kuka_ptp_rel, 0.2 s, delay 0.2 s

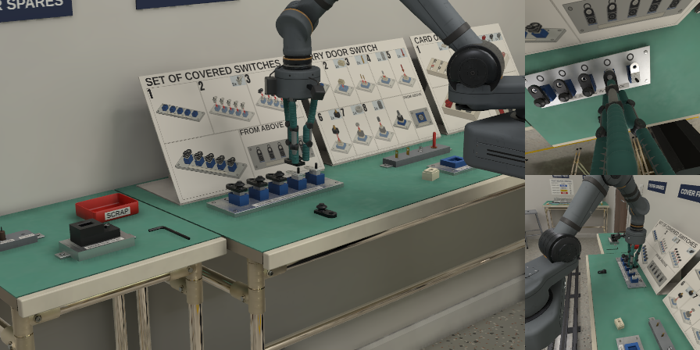R joints -50 20 33 101 -14 54 -13, 492 308 86, 0 0 -100, 49 -87 0, 21. Torso joints 719. Base. Camera -892 1603 601, 73 -63 -28, -66 -75 -2

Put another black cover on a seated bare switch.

PTP_REL {A1 0.01, A2 0.07, A3 0.08, A4 0.18, A5 0.09, A6 -0.30, A7 0.01}
GRIP(0.0)
